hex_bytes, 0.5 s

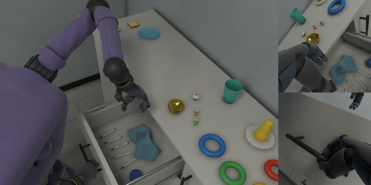R -199 953 462, 8 86 50, 71 -40 58, 0, tips 18 36 102, 26 43 106, 7 43 106. L -26 730 590, -24 97 -6, -94 -25 -23, 50, tips 17 -7 106, 26 -73 107, 7 -73 107. Camera 1026, 0 74 68, 100 1 0

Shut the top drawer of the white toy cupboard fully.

800800800800800800FFF80080080080080080080080080080680A7B47EB808807640800800800800800800800800800
